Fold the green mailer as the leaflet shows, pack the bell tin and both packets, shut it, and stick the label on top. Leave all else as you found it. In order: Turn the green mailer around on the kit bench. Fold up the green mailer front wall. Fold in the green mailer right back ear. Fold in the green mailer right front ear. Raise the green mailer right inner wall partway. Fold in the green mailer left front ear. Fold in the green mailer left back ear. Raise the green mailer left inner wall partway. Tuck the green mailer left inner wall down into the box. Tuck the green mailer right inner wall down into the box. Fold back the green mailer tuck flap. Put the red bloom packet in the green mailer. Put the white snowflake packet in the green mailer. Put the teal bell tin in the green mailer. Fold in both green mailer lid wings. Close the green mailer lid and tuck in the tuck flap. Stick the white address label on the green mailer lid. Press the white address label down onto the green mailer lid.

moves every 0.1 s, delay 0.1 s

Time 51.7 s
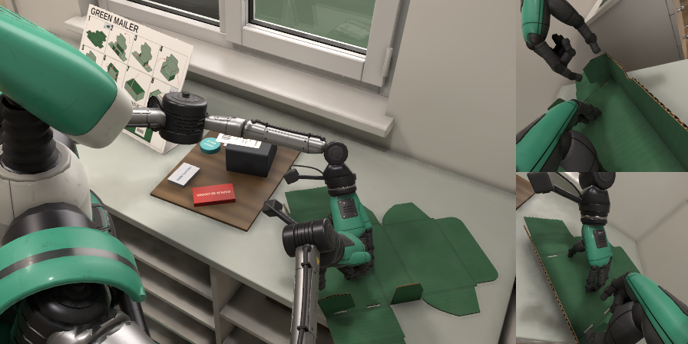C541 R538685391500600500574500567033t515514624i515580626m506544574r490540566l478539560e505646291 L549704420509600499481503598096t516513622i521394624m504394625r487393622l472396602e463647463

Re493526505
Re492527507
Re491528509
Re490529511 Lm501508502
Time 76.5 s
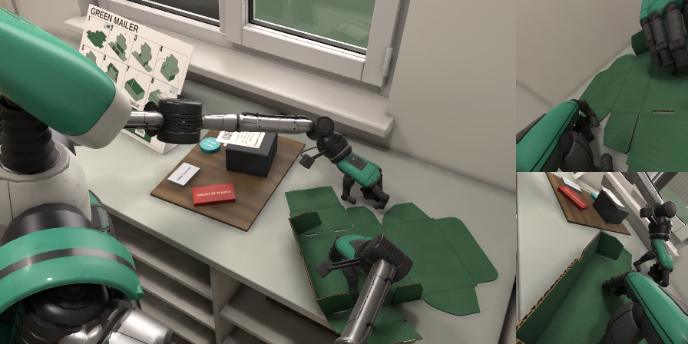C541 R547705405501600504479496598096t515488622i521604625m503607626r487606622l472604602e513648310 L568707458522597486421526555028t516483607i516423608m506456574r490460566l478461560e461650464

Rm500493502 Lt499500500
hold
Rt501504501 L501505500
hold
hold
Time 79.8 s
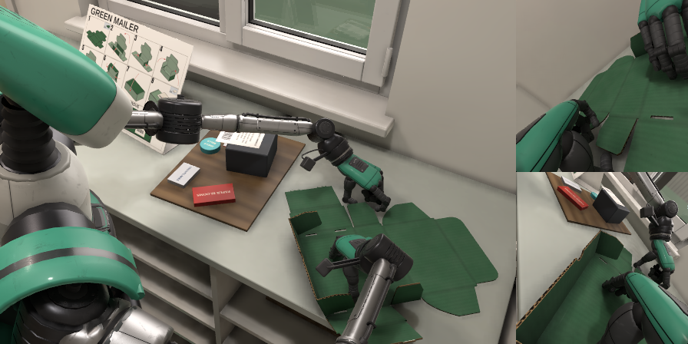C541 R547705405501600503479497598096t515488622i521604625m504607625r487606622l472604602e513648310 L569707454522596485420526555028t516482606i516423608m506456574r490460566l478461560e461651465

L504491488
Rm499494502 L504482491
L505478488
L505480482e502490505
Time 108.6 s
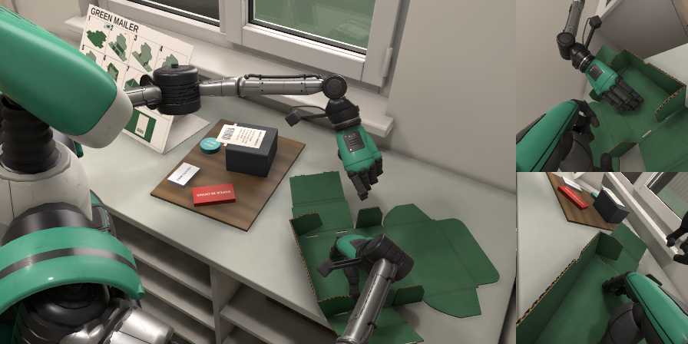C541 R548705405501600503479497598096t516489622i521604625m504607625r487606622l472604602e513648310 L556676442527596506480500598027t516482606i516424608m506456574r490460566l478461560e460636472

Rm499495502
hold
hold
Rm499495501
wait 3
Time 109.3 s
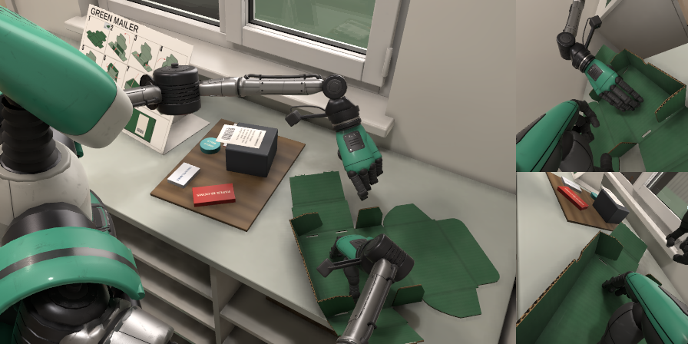C541 R548705405501600503479497598096t516489622i521604625m504607625r487606622l472604602e513648310 L556676442527596506480500598027t516482606i516424608m506456574r490460566l478461560e460636472

hold
Rm499494501
hold
Rt502503501
hold
Rt502503501m499494502
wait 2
Rm499495503
hold
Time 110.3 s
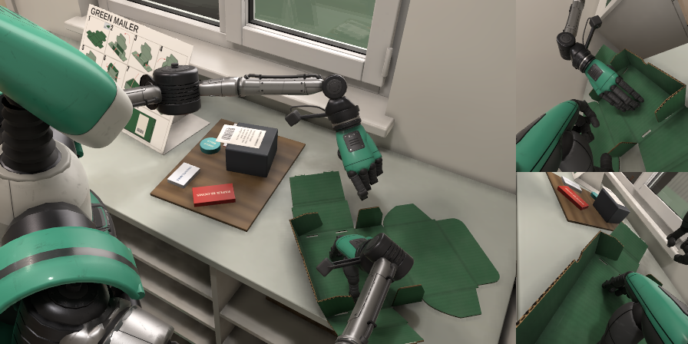C541 R548705405501600503479497598096t516489622i521604625m504606625r487606622l472604602e513648310 L556676442527596506480500598027t516482606i516424608m506456574r490460566l478461560e460636472

hold
hold
Rm500495502
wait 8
Rm499495501
hold
hold
hold
hold
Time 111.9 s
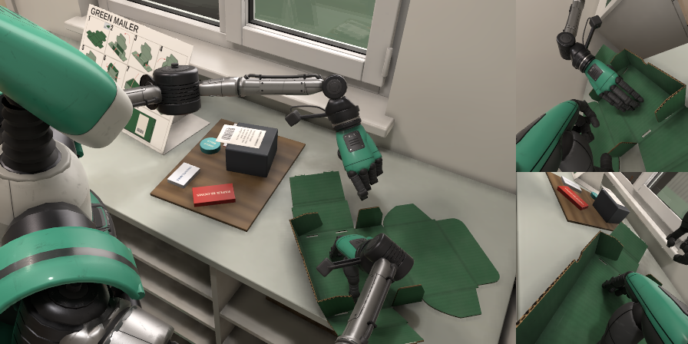C541 R548705405501600503479497598096t516489622i521604625m504606625r487606622l472604602e513648310 L556676442527596506480500598027t516482606i516424608m506456574r490460566l478461560e460636472

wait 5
Rm500496502
hold
hold
hold
hold
Lt500501501i499499502
Lt501505508i498493510
Rm500495503 Lt502514515i498482516
Lt498523515i500477513
Lt498523509i501483506
Lt499515502
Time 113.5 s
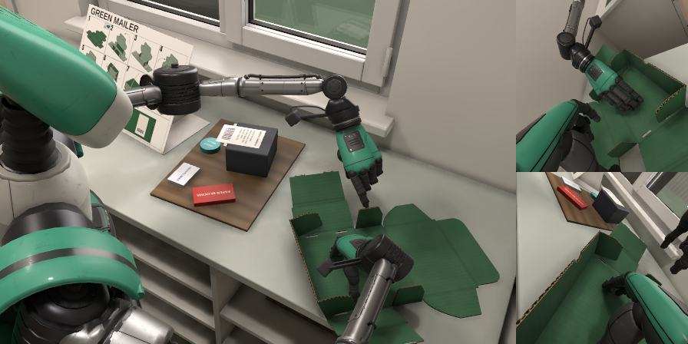C541 R548705405501600504479497598096t516489622i521604625m504606626r487606622l472604602e513648310 L556676442527596506480500598057t516501623i514402624m506456574r490460566l478461560e460636472

Lt500506500i500495499
Rm499496501 Lt500503499
hold
hold
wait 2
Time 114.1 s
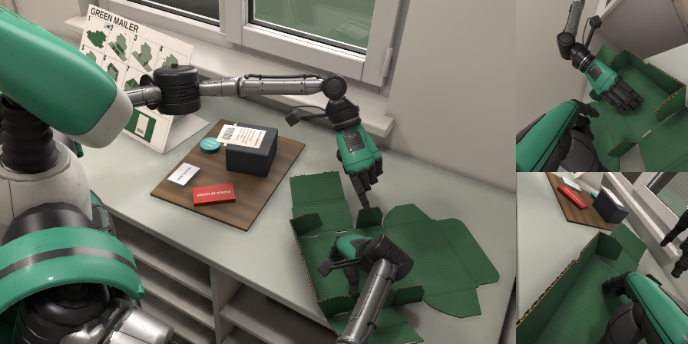C541 R548705405501600503479497598096t516489622i521604625m504606625r487606622l472604602e513648310 L556676442527596506480500598072t515512623i515395623m506456574r490460566l478461560e460636472

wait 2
L505504501499498499500t500490502i500511502
L509507501499496498500t500489502
L511508501499496497500i500510501
L511508502499496497500t499495500i500506500e501501499
L510508502499496497500t499496500i500505500
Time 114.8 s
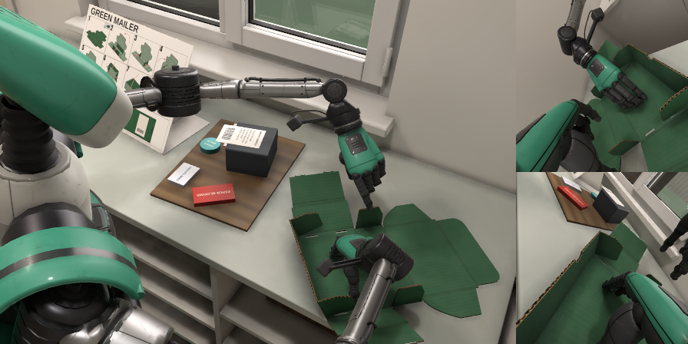C541 R548705405501600503479497598096t516489622i521604625m504606625r487606622l472604602e513648310 L559678442530595506476501597057t515502625i515405625m506456574r490460566l478461560e461637472

L510508502499496497500t500496500i500506500
Rm499496501 L510508501499496498500t500495500i500506500
L510508501499496498500i500506500
L509508501499497498500t500496500i500506500
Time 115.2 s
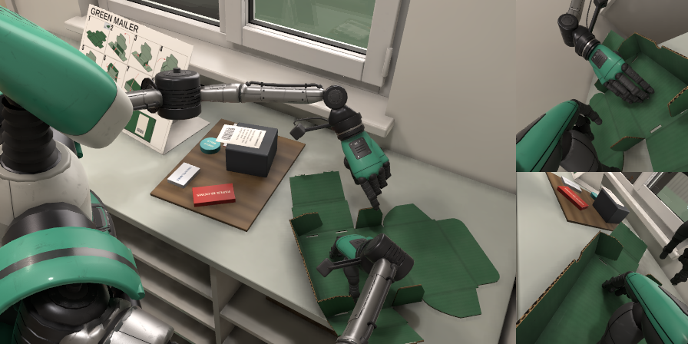C541 R548705405501600503479497598096t516489622i521604625m504606625r487606622l472604602e513648310 L563681442533594506470504595047t515497625i515414625m506456574r490460566l478461560e461639470

L508508501499497498500t500496500i500506500
L507508501500497498500t500496500i500505500
L506509501500497498500t500496500i500505500
L505509501t500496500i500505500
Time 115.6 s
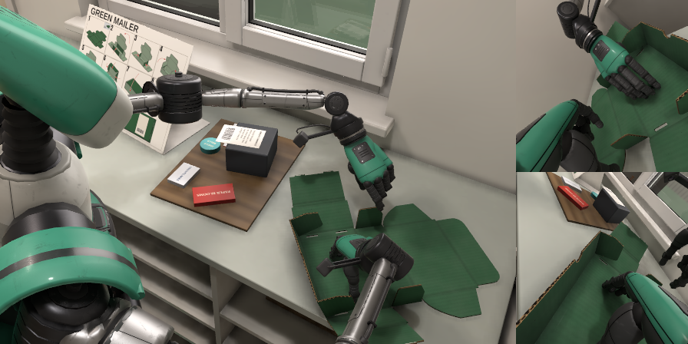C541 R548705405501600503479497598096t516489622i521604625m504607625r487606622l472604602e513648310 L566684443536593507466506594039t515492625i515420625m506456574r490460566l478461560e461640470

L505509501499499499500i500505500
L504508501t500496500i500505500
L503508500500499500500t500496500i500505500
Rm500495502 L502508500t500496500i500505500
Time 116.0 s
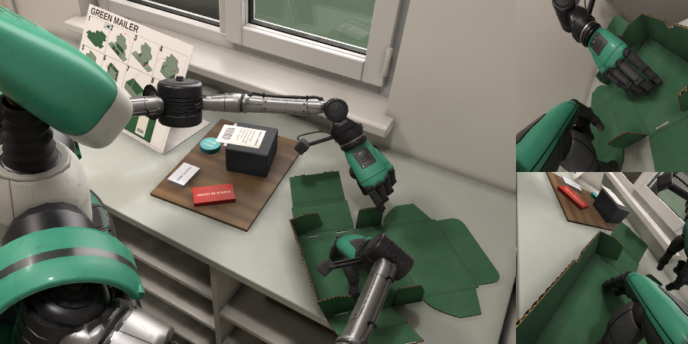C541 R548705405501600503479497598096t516489622i521604625m504607625r487606622l472604602e513648310 L568687443537593507464507593032t515488625i515426625m506456574r490460566l478461560e462642468

L502509500t500495500i500504500
L502508501t500495500i500505500
L502508500t500495500i500505500
L501508500t500495500i500505500
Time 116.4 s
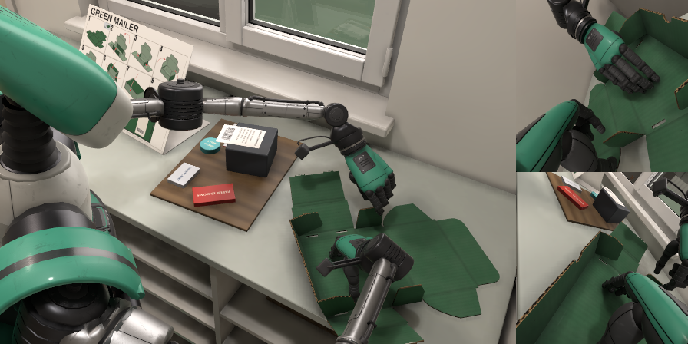C541 R548705405501600503479497598096t516489622i521604625m504606625r487606622l472604602e513648310 L568690443537593507464507593025t515483625i515430625m506456574r490460566l478461560e462643468

Rm499495503 L501508501t500495500i500505500
Rt501503501 L501507501t500495500i500505500
L501508501t500495500i500505500
L502508501t500495500i500505500
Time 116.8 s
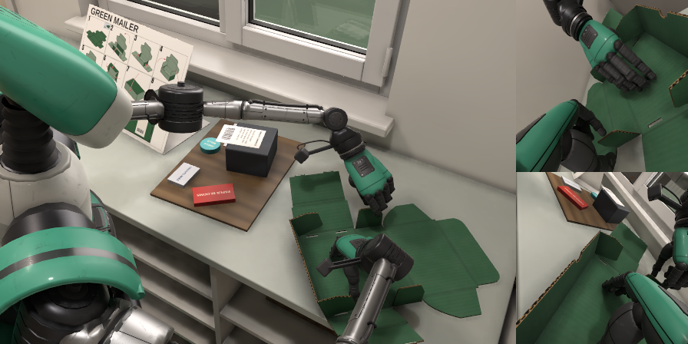C541 R548705405501600504479497598096t516489622i521604625m504606626r487606622l472604602e513648310 L568693443537593507464507593015t515477625i515437625m506456574r490460566l478461560e462644467

L502508501t500495500i500505500
Lt500494500i501505500
Rm500496501 L501503500t500494500i501505500
Rt502503500 Lt500494500i501505500
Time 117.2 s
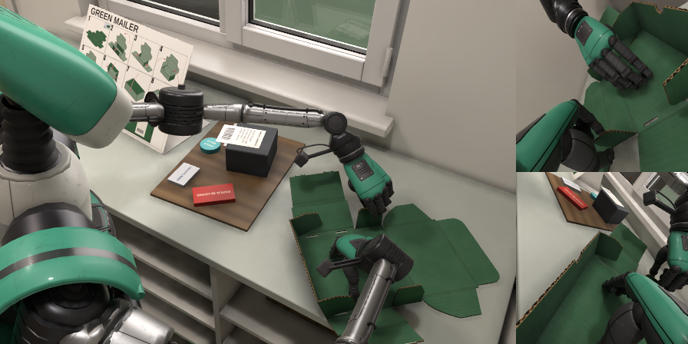C541 R548705405501600504479496598096t516489622i521604625m504606626r487606622l472604602e513648310 L568695443537593507464507593007t515471625i516442626m506456574r490460566l478461560e462645466

Rm500497501 Lt500494500i500505500
Lt500494500i500504500
Lt500494500
hold
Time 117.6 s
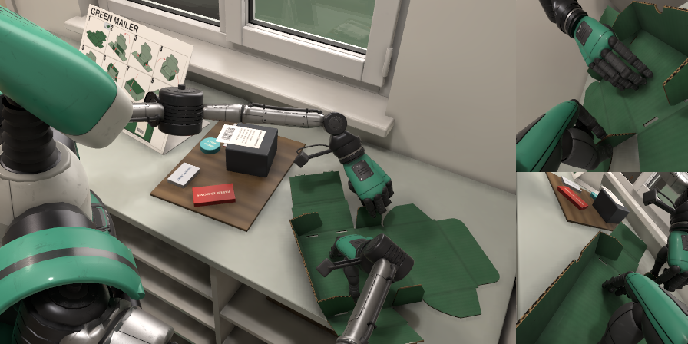C541 R548705405501600503479497598096t516489622i521604625m504607625r487606622l472604602e513648310 L568695443537593507464507593000t515464625i516447626m506456574r490460566l478461560e462645466

Lt501487495i502513495m500500499r500500499l500500499
Lt503475488i505526487m500500497r500500497l501500497
Lt504466482i507534480
Lt505465482i507531481m500500497r500500497
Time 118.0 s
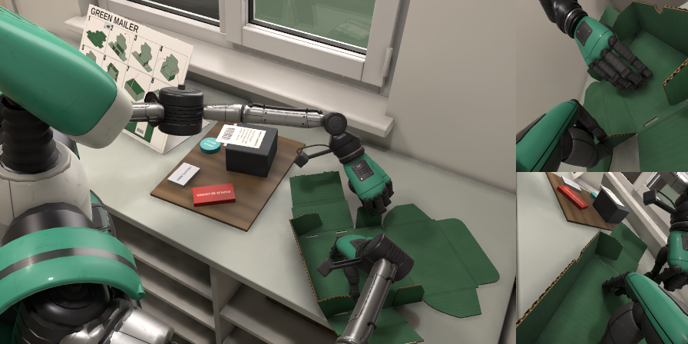C541 R548705405501600503479497598096t516489622i521604625m504607625r487606622l472604602e513648310 L568695443537593507464507593000t515463624i517451625m506456572r490460564l479461558e462645466

Rm499495502 Lt505464482i507533480m500500497r500500497l501500498
Lm500500497l501500498
L501501501500500500500m500500497r500500497l500500498
Lm500500497r500500497l500500498
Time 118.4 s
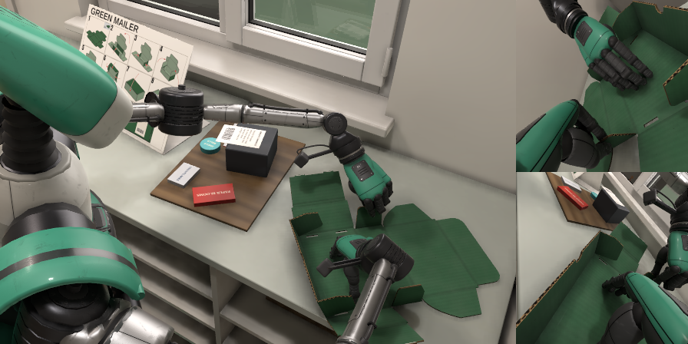C541 R548705405501600503479497598096t516489622i521604625m504607625r487606622l472604602e513648310 L568695443537593507464507593000t515462624i517451625m506456569r490460561l479461555e462645466

L501500501
L499499500500501500500m500500497r500499497l500499498
L496496500501502500500
L491494500502503500500m500500497l500499498
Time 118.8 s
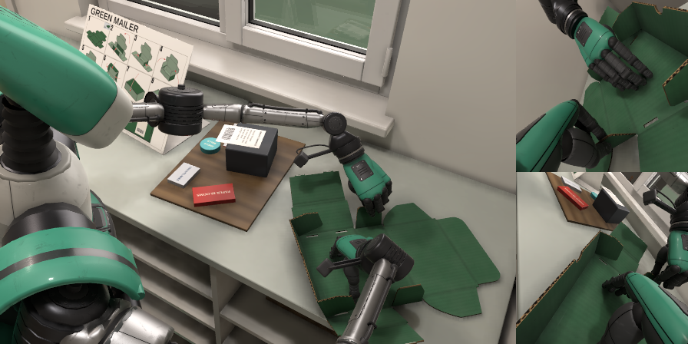C541 R548705405501600503479497598096t516489622i521604625m504607625r487606622l472604602e513648310 L567695442537593507465507593000t515462624i517451625m506456565r490460558l479460553e461645468

L488493498502505500500
L485493498502505498500m500499498r499499499l500499499e487497520
L483493497503506496500
Rm496494501 L481494496504506494500
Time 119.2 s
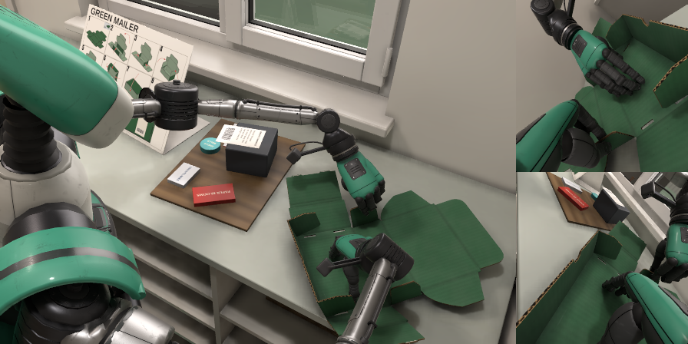C541 R547705405500600503478497598096t516489622i521604625m507607625r487606622l472604602e513648310 L563693442539592508470505595000t515461624i517450625m506456563r490459557l478459551e458645473

L480495495504506494500r500498499
L480498494503506494500
Rm495492502 L482500493503505494500
Rt500502501 L483503493502504495500
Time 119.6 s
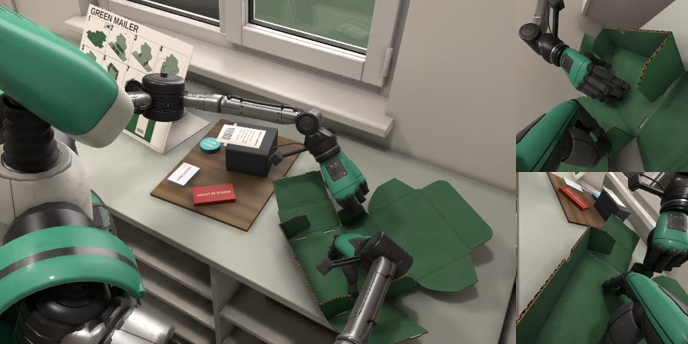C541 R547705406500600503478498597096t517490622i521604625m506608625r487606622l472604602e513648310 L554692441550586510478501598000t516462624i517450625m506455562r490457556l478459551e447647484

Rm494492502 L484506493501502496500
L486509494500501496500
L488513494500501498500
L491515495500501500500
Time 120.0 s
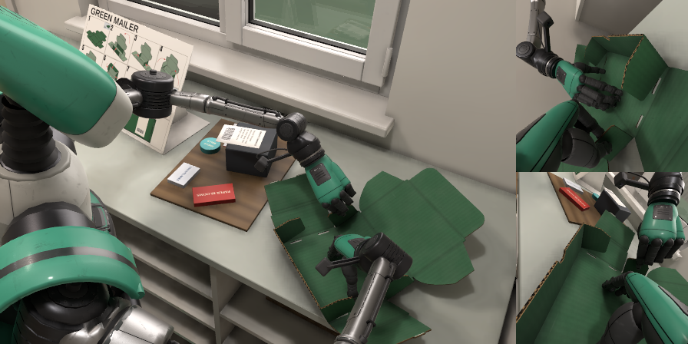C541 R547705405500600503478497597096t517488622i521604625m504606625r487606622l472604602e513648310 L549692440558581512480500598000t515462624i517450625m506455562r490457556l478459551e441648488

Rt500504500 L493517496500501501500
hold
Rm497493503
Rt500503501
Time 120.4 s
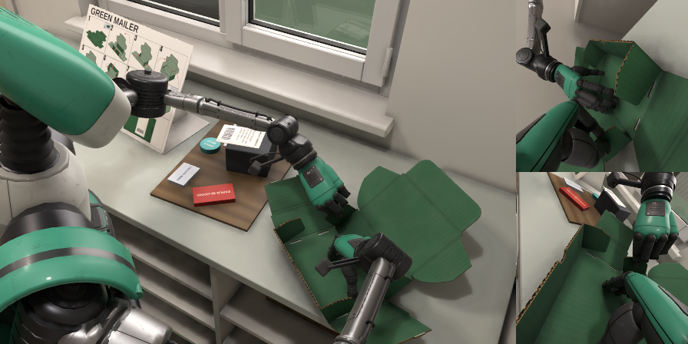C541 R547705405500600503478497598096t516489622i521604625m503607625r487606622l472604602e513648310 L548693440560579512480500598000t514461624i517450625m506455562r490457556l478459551e440649488

Rm497492503 L498516497
hold
hold
hold
hold
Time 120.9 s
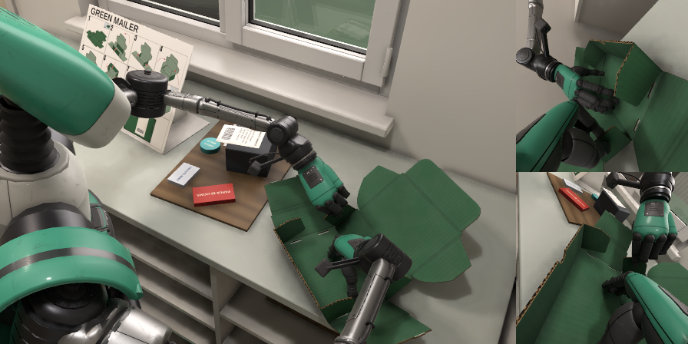C541 R547705405500600504478497598096t516489622i521604625m503606626r487606622l472604602e513649310 L547693439560579512479500598000t514461624i517450625m506455562r490457556l478459551e440649489

hold
Rm498493502
hold
hold
Rt499503500
Rm498493501
hold
Rt499503501
hold
hold
Rm498493502
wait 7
Rm499493503
hold
Rt498503501
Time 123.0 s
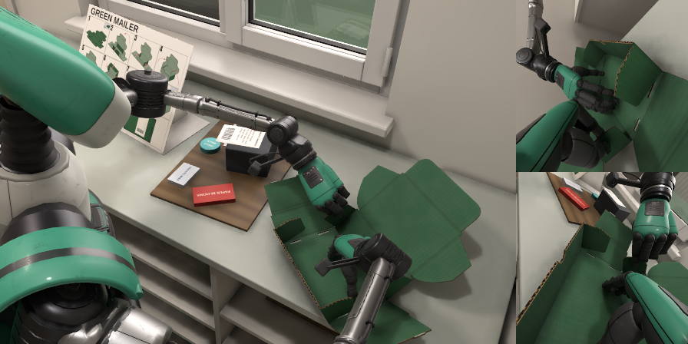C541 R547705405500600503479497598096t516489622i521604625m504607625r487606622l472604602e513648310 L547693439560579512479500598000t514461624i517450625m506455562r490457556l478459551e440649489

Rt498503500
hold
Rm498493502
hold
hold
hold
Rt497503500m498492501
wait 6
Rm498491502
hold
Rt497504501
hold
Rm499491502
hold
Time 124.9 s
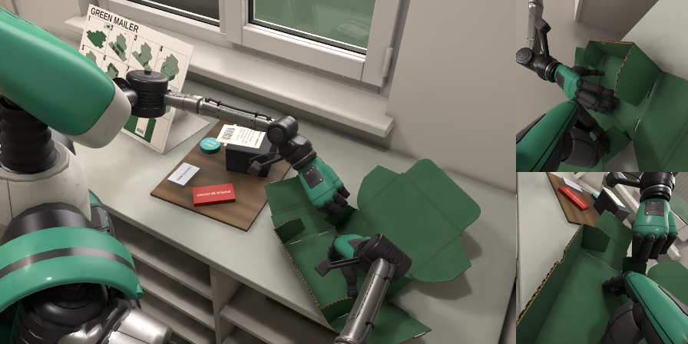C541 R547705405500600503479497598096t516489622i521604625m504606625r487606622l472604602e513648310 L547693439560579512479500598000t514461624i517450625m506455562r490457556l478459551e440649489

Rt496504501
hold
Rm499491503
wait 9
Rm499492501
hold
Rt496504500
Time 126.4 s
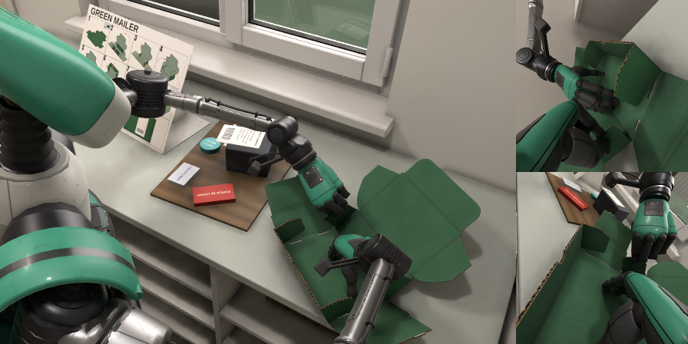C541 R547705405500600503479497598096t515489622i521604625m504606625r487606622l472604602e513648310 L547693439560579512480500598000t514461624i517450625m506455562r490457556l478459551e440649489

hold
hold
hold
hold
hold
Rm499491503
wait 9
Rm498490502
hold
Rt495503501
R503515498
R503516497
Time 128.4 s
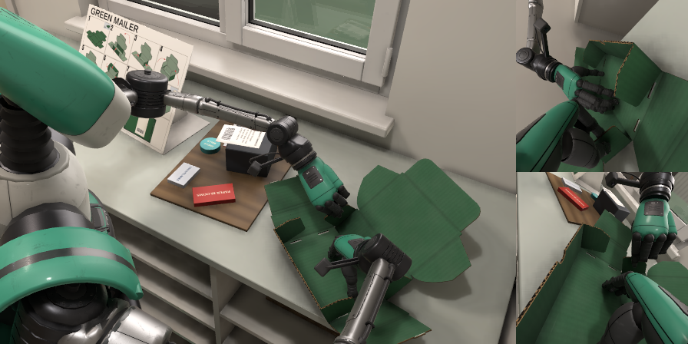C541 R547705405500600503479497598096t515489622i521604625m504606625r487606622l472604602e513648310 L547693439560579512480500598000t514461624i517450625m506455562r490457556l478459551e440649489

R503518496
R503519496t496505500
Rm499492501
Rm499493502
L499516498
